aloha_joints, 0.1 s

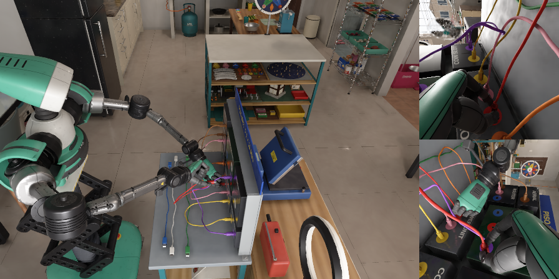R joints 115 50 -119 101 95 -15 -58, 619 -118 1010, 76 0 -65, 0 100 0, 3, tips 15 33 125, 16 57 126, 6 45 64, -10 42 57, -21 41 52. L joints 76 24 -93 65 84 -15 -69, 684 16 846, 75 0 -66, 0 100 0, 2, tips 16 -34 124, 16 -57 125, 7 -45 63, -10 -43 57, -21 -41 52. Torso joints 264. Base. Camera 566 -889 1840, 5 78 -62, 100 -6 2
[1.332, 0.422, -1.615, 1.138, 1.465, -0.262, -1.203, 0.02, 0.016, -0.034, 0.124, 0.016, -0.057, 0.125, 0.007, -0.045, 0.063, -0.010, -0.043, 0.057, -0.021, -0.041, 0.052, 2.000, 0.877, -2.081, 1.756, 1.652, -0.254, -1.006, 0.03, 0.015, 0.033, 0.125, 0.016, 0.057, 0.126, 0.006, 0.045, 0.064, -0.010, 0.042, 0.057, -0.021, 0.041, 0.052, 0.264, 0.000, 0.000, 0.000]

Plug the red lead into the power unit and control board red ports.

[1.329, 0.417, -1.611, 1.126, 1.480, -0.262, -1.223, 0.00, 0.014, -0.050, 0.119, 0.019, -0.040, 0.120, 0.007, -0.045, 0.063, -0.010, -0.043, 0.056, -0.021, -0.041, 0.052, 1.996, 0.876, -2.079, 1.752, 1.658, -0.255, -1.014, 0.00, 0.016, 0.042, 0.122, 0.018, 0.049, 0.123, 0.006, 0.045, 0.064, -0.010, 0.043, 0.056, -0.021, 0.041, 0.052, 0.264, 0.000, 0.000, 0.000]
